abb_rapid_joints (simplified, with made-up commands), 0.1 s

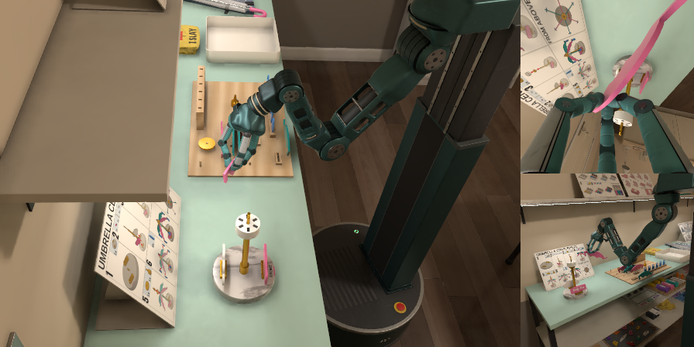R joints -2 34 119 -11 -103 -129, 587 48 264, 38 37 -85, -71 70 -1, 2, tips 0 -13 152, 6 4 151, -6 3 151. Torso joints 692. Base. Camera 881 903 1183, -27 -64 -72, -94 32 7
MoveAbsJ [-1.9,33.5,119.4,-11.5,-103.3,-129.3], v10, fine, tool0;
g_MoveTo 1.6;
Set_thumb [0.0,-13.4,152.4];
Set_index [6.3,3.6,150.6];
Set_middle [-5.8,3.3,151.5];
Set_torso [691.9];
Set_base [0.0,0.0,0.0];

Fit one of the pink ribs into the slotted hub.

MoveAbsJ [-4.7,34.6,118.1,0.6,-99.3,-133.1], v500, fine, tool0;
g_MoveTo 2.5;
Set_thumb [0.0,5.5,141.5];
Set_index [-6.7,-8.4,139.7];
Set_middle [8.2,-10.7,139.5];
